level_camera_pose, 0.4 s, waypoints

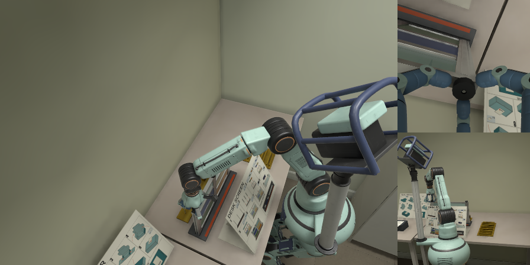R -94 1018 522, 0 100 0, -64 -1 -77, 34, tips 0 -25 132, 21 12 133, -22 12 133. Base. Camera 1266, -6 72 69, 100 8 0
R477755381500600500436499423034t500500500i500500500m500500500 B500500500

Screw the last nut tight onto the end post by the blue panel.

R477754381500600500516500401033t500501500
